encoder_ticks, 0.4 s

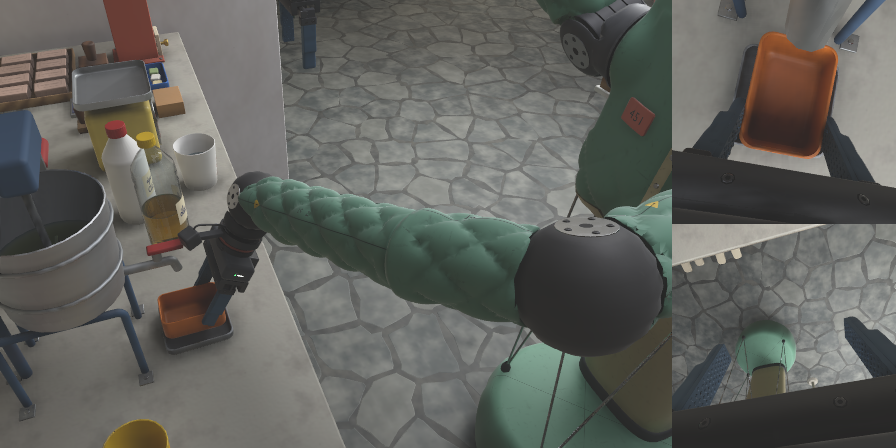R joints -25 134 33 113 127 -76 41, 668 -320 1211, 0 0 -100, 0 -100 0, 110. L joints 99 13 -112 87 67 -63 84, 912 -100 898, 51 1 -86, 1 -100 0, 69. Torso joints 633. Camera 925 572 1593, -26 -72 -64, -94 34 -1
1764,3578,2429,3333,3490,1188,2515,110,3169,2198,769,3033,2812,1327,3005,69,633

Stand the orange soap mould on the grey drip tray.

1765,3578,2428,3334,3490,1188,2515,110,3160,2195,767,3028,2806,1326,3011,63,633
